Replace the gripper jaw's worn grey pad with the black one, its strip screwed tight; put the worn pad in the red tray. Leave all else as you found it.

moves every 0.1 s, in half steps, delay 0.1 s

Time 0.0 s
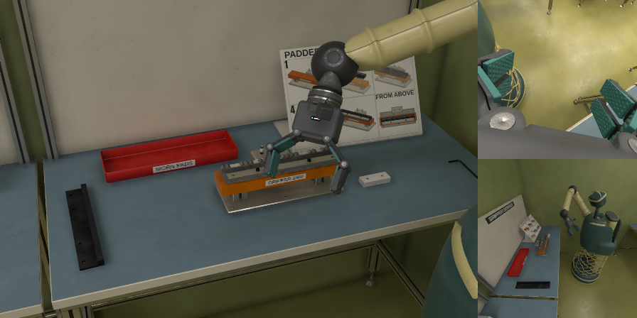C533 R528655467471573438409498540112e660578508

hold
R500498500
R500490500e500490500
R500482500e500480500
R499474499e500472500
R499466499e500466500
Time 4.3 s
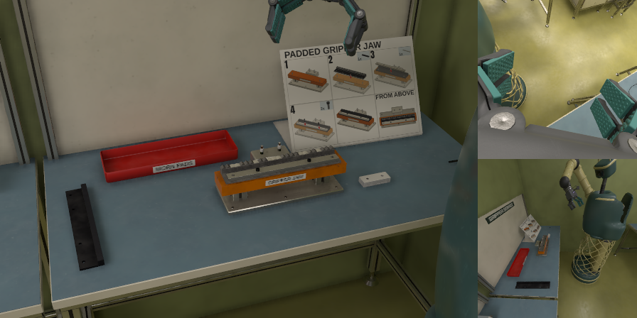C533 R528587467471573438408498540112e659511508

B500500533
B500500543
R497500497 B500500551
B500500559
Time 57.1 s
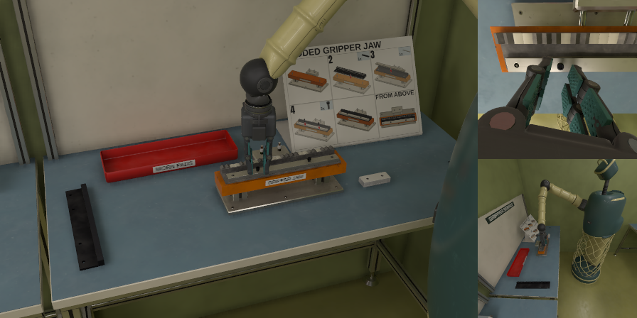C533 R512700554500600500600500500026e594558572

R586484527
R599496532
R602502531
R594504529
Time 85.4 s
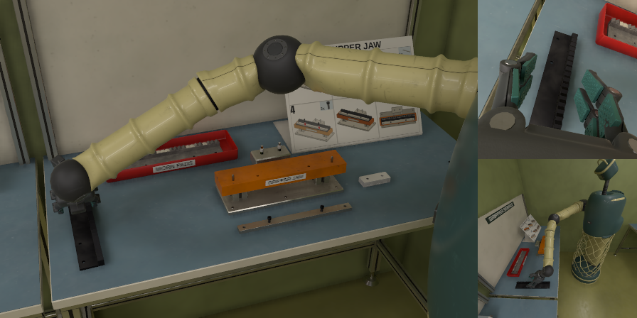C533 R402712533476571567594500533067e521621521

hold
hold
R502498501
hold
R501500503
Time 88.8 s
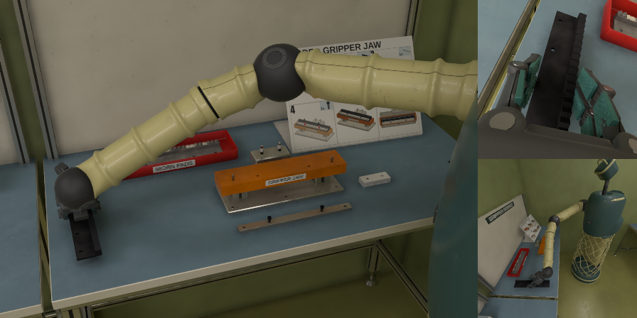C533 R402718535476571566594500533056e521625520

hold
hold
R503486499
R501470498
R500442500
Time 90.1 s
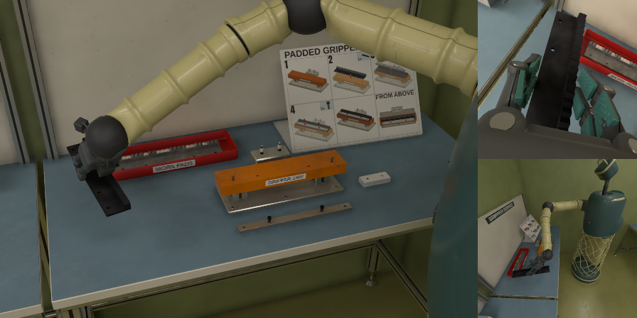C533 R417691539463570561586500551056e538597544

R603500525499464497500
R603500525499464497500
R605500526498464499500
R605500526498464499500
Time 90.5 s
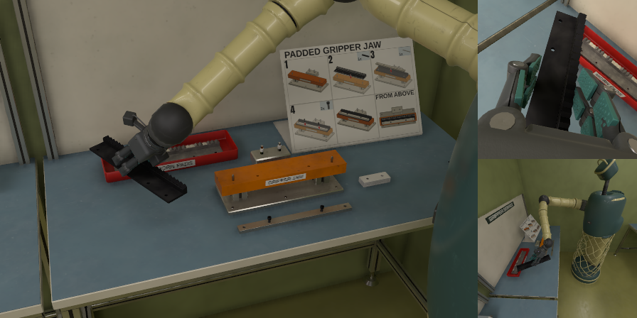C533 R439691545448570549569500573056e560588564

R603502525498464499500
R602500524498464499500
R603500525500464500500
R604500528501462498500
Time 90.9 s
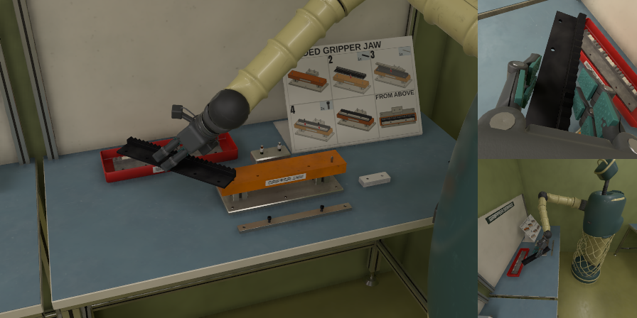C533 R462691550437571533546500589056e587585579

R605500526499462497500
R603500525498464499500
R603500525500464500500
R604500523500462500500
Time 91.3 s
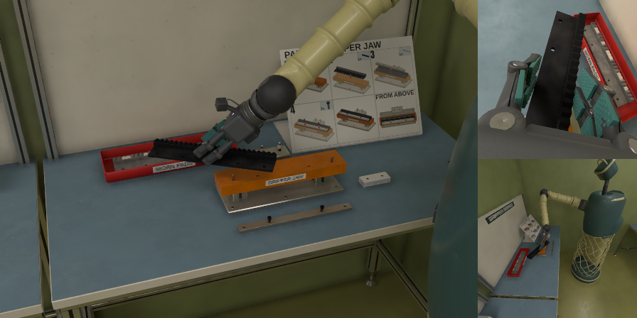C533 R484691556431571515520500598056e615583588

R603500525498462499500
R603500525499464497500
R602500524499466497500
R592500521501468498500
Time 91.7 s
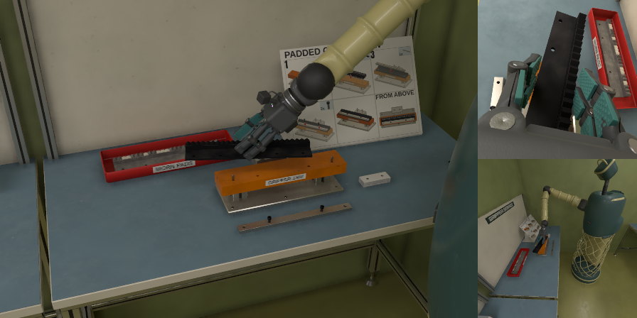C533 R507691562429570494492500600056e638575588

R579504520501472498500
R554520515501480498500
R530534508499488497500
R514538504
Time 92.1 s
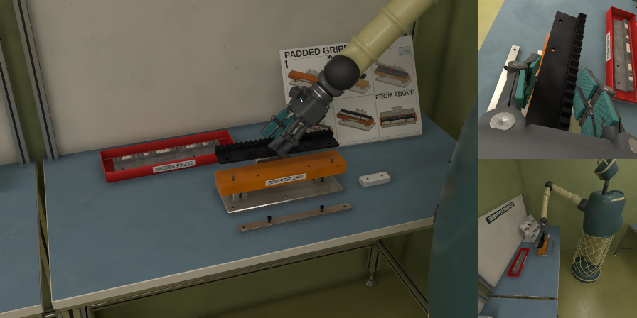C533 R523693566431570481473500596056e646566584

R503530502
R503516499
R501502498502500501500
hold
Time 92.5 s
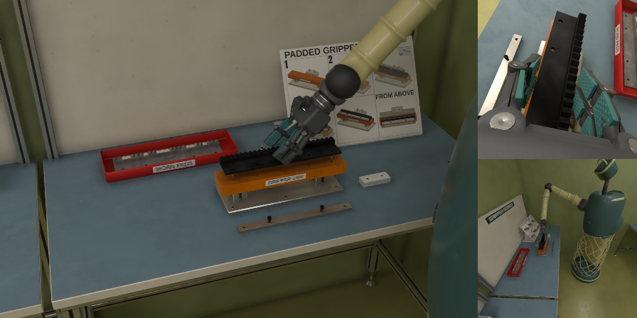C533 R525699566433571479471501596056e645570586

hold
hold
hold
R499498497
hold
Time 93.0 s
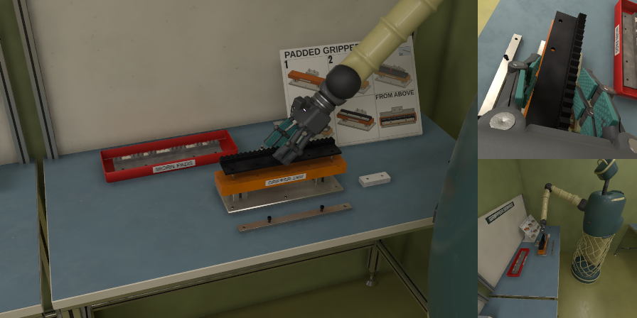C533 R525699566432571479470500596056e646571586

hold
hold
R501508498
R501516498
R501520498
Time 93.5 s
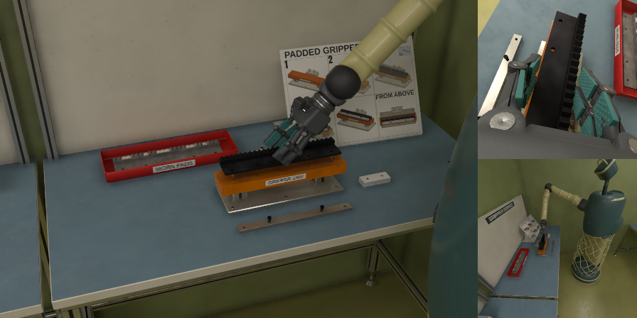C533 R525700566433571479470500596056e646571586

R501520498
R501520498
R498518499
R499510497
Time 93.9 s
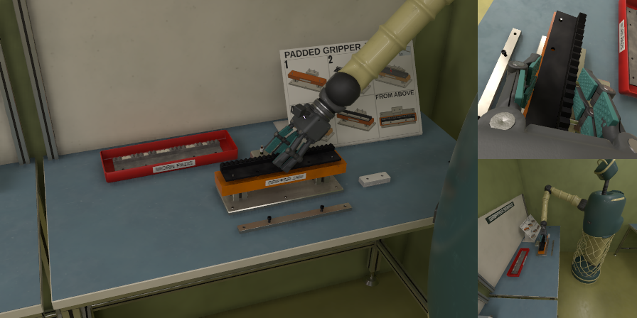C533 R525705566433571479471500596056e646576588

hold
hold
hold
R498502499500500500510
hold
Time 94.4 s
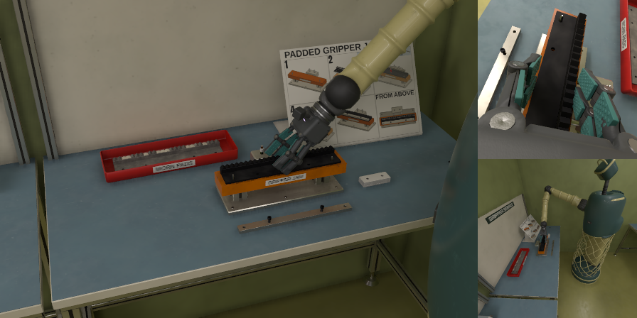C533 R525706566432571479471500596056e646578588

hold
hold
R501494498
R501484498
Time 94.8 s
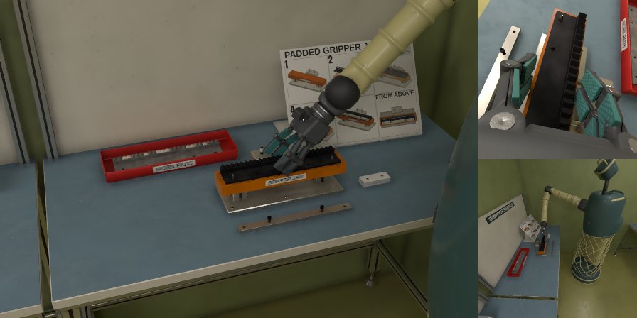C533 R525706566432571479471500596066e646579588

R499464497
R500442493
R506444469
R514464436
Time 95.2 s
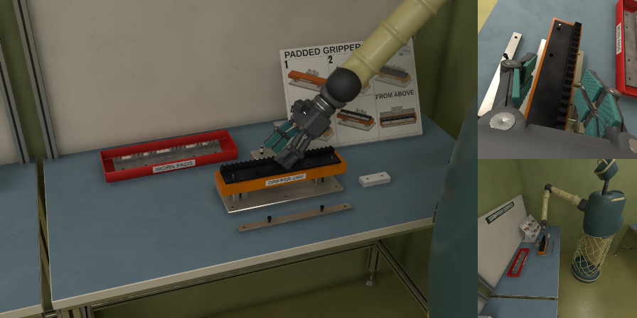C533 R525699566432571479471500596066e647571586

R520484412500498500463
R521496408
R519514414
R516540424e514576524
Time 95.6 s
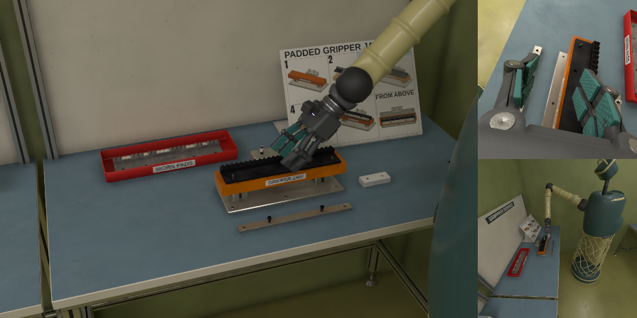C533 R529695549432571479470500595052e653572586

R510560446e506588526
R506570473
R504564493
R501544498
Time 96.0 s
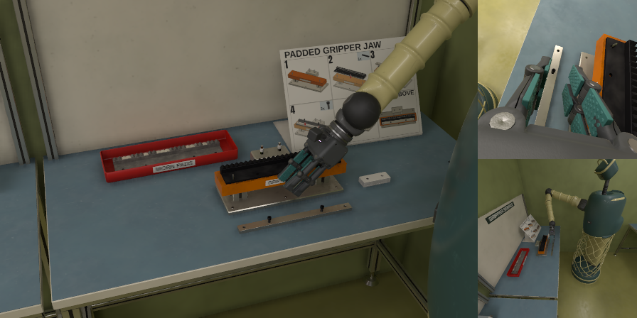C533 R531706537433571479470500595029e654589591

R501522498
R500508500
hold
hold
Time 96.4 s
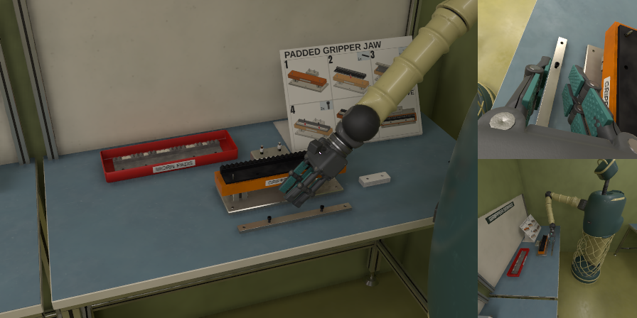C533 R532712537433571479470500595029e654596592

R498508499
R499520497
R499536497
R499546497
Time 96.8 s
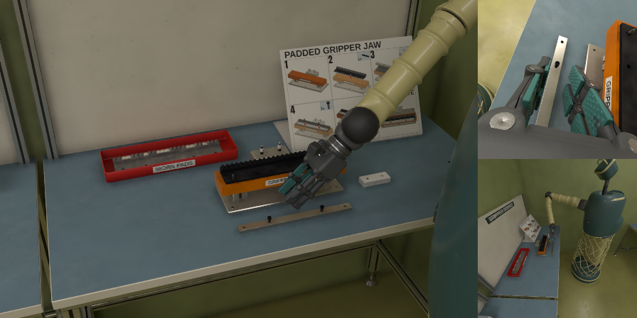C533 R532714537433571479470500595029e654598592

R501546498
R500538500500502500500
R501528498
R499520497
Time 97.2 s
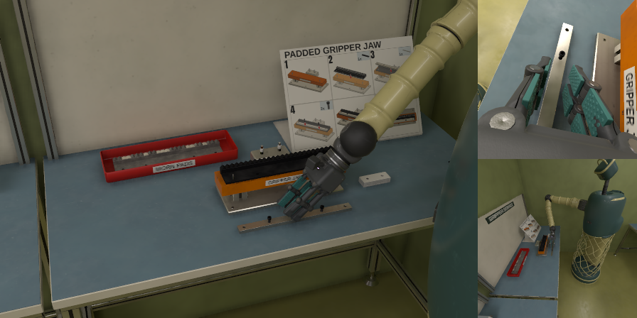C533 R532724537433571479471500596029e653608593

hold
R498504499
hold
R500504500500500500490
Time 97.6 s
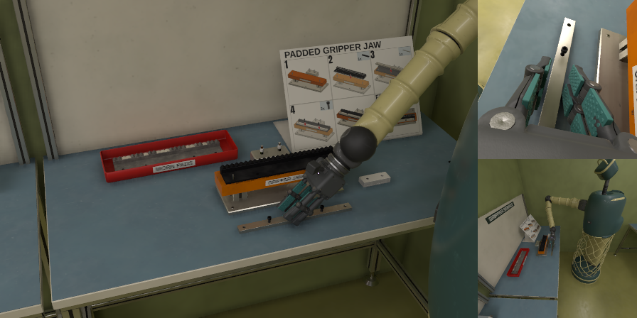C533 R532726537432571480471500596029e653610594

R500504500500500500490
R498504499500500500475
hold
hold
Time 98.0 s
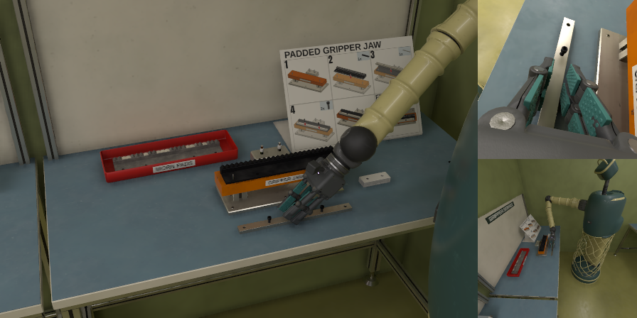C533 R532726537432571480471500596022e653611594

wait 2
R498496499
R498488499
R499472497
R501460498
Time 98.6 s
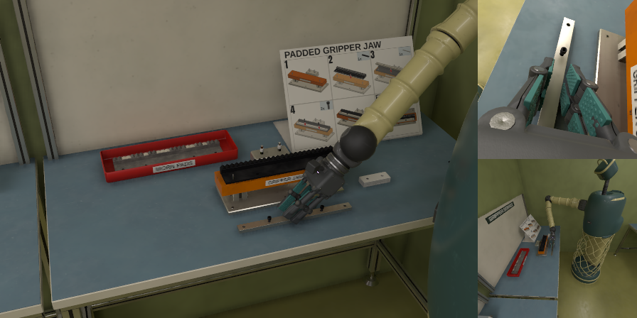C533 R532725537432571480471500596022e653610593

R501464498
R498474499
R498488499
hold
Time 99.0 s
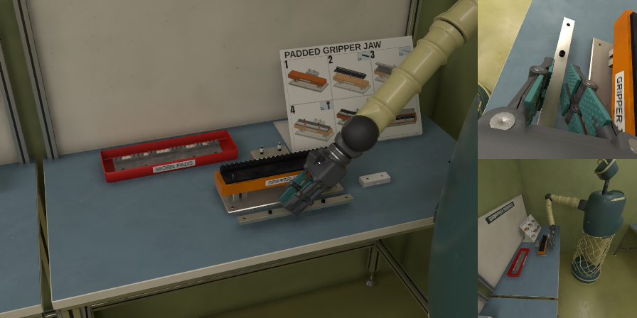C533 R532718537432571480471500596022e654603593

hold
hold
R500484500
R500468500
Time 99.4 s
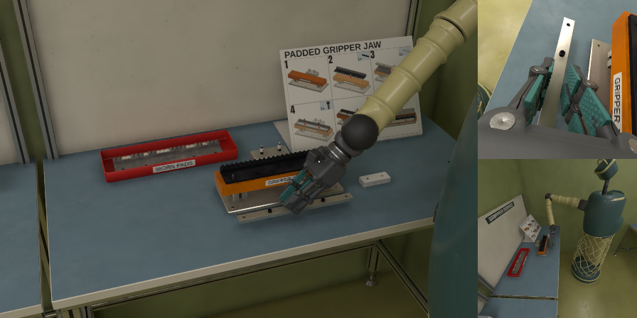C533 R532718537432571479471500596022e654603593

R501440498e512450491
R498418499e521438487
R494412515e523428483
R490418529e512418479
